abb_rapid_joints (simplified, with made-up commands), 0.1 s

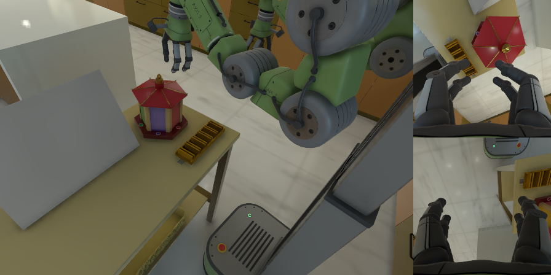R joints 10 -35 96 55 112 158 12, 432 -259 1065, 0 0 -100, 0 100 0, 126, tips 18 -74 147, 18 74 147, -18 74 147, -18 -74 147. L joints -10 -15 91 47 71 -160 -119, 507 125 1123, 11 -2 -99, 94 -34 11, 44, tips 19 30 146, 18 -30 147, -18 -30 147, -18 30 146. Torso joints 814. Base. Camera -18 605 1480, 43 -58 -69, -74 -67 10
T_ROB_R: MoveAbsJ [10.0,-35.3,96.5,55.0,111.6,157.6,11.6], v10, fine, tool0;
T_ROB_R: g_MoveTo 126.1;
T_ROB_R: Set_thumb [18.4,-73.8,146.7];
T_ROB_R: Set_index [18.4,73.7,146.7];
T_ROB_R: Set_middle [-18.4,73.7,146.7];
T_ROB_R: Set_ring [-18.4,-73.7,146.7];
T_ROB_L: MoveAbsJ [-9.7,-14.6,91.4,46.6,70.6,-160.1,-119.4], v10, fine, tool0;
T_ROB_L: g_MoveTo 44.3;
T_ROB_L: Set_thumb [18.6,30.3,146.4];
T_ROB_L: Set_index [18.4,-30.1,146.7];
T_ROB_L: Set_middle [-18.4,-29.9,146.6];
T_ROB_L: Set_ring [-18.4,30.2,146.4];
Set_torso [814.3];
Set_base [0.0,0.0,0.0];

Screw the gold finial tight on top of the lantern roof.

T_ROB_R: MoveAbsJ [9.9,-34.9,96.2,54.9,111.7,157.5,11.8], v20, fine, tool0;
T_ROB_L: MoveAbsJ [-9.6,-16.0,93.6,45.6,71.3,-160.9,-118.6], v100, fine, tool0;
T_ROB_L: Set_thumb [18.6,30.1,146.4];
T_ROB_L: Set_index [18.4,-30.0,146.8];
T_ROB_L: Set_middle [-18.4,-30.0,146.7];
T_ROB_L: Set_ring [-18.4,29.5,146.5];
